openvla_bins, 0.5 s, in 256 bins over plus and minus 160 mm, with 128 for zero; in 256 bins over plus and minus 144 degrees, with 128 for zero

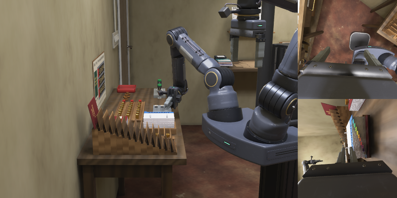R 90 33 1898, -37 42 -83, 2 89 45, 13. L 292 -116 1123, 1 97 25, -37 -23 90, 110. Base. Camera 619, -1 -97 -25

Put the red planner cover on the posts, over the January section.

95 104 113 135 117 132 30 128 128 128 128 128 128 255 128 128 128
